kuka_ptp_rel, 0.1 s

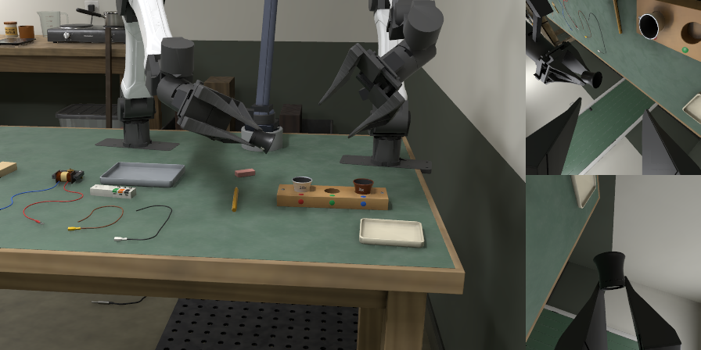R joints 36 23 112 -33 72 61, 454 99 148, 57 80 -20, -24 39 89, 27. L joints -12 -19 128 28 42 10, 359 230 166, 60 -63 -49, 22 72 -66, 75. Camera 1456 371 417, -92 -23 -31, -25 97 0

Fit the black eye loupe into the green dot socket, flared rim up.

R: PTP_REL {A1 0.59, A2 0.00, A3 2.09, A4 -4.68, A5 0.92, A6 4.14}
R: GRIP(23.1)
L: PTP_REL {A1 0.00, A2 0.86, A3 0.45, A4 -3.47, A5 -2.00, A6 5.16}
